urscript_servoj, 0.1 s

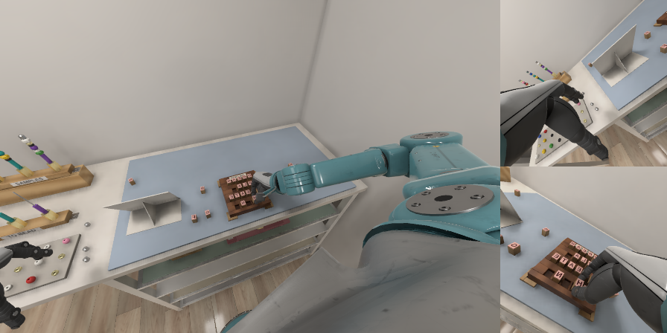R joints 42 73 -68 136 20 -64 97, 397 -259 58, 7 24 -97, 96 -28 0, 5, tips 16 31 124, 16 59 126, 7 45 63. L joints -37 122 25 135 48 -42 80, 427 256 161, 0 0 -100, -98 20 0, 96, tips 15 12 123, 21 -106 124, 4 -106 125. Torso joints 333. Base. Head -35 45. Camera 126 -47 552, 58 -41 -71, -57 -82 0
servoj([0.7403, 1.2769, -1.1948, 2.3732, 0.3437, -1.1092, 1.6916]) # right
rq_move(241) # right
set_thumb([0.016, 0.031, 0.124]) # right
set_index([0.016, 0.059, 0.126]) # right
set_middle([0.007, 0.045, 0.063]) # right
servoj([-0.6391, 2.1368, 0.4396, 2.3488, 0.8443, -0.7377, 1.3986]) # left
rq_move(0) # left
set_thumb([0.015, 0.012, 0.123]) # left
set_index([0.021, -0.106, 0.124]) # left
set_middle([0.004, -0.106, 0.125]) # left
set_torso([0.333])
set_base([0.000, 0.000, 0.0000])
set_head([-0.6108, 0.7851])

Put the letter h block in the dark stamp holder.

servoj([0.7528, 1.2689, -1.2301, 2.3532, 0.3201, -1.0927, 1.7064]) # right
rq_move(255) # right
set_thumb([0.018, 0.047, 0.119]) # right
set_index([0.019, 0.043, 0.120]) # right
servoj([-0.6423, 2.1371, 0.4404, 2.3482, 0.8416, -0.7377, 1.4004]) # left
set_base([0.000, 0.000, -0.0003])
set_head([-0.6089, 0.7848])
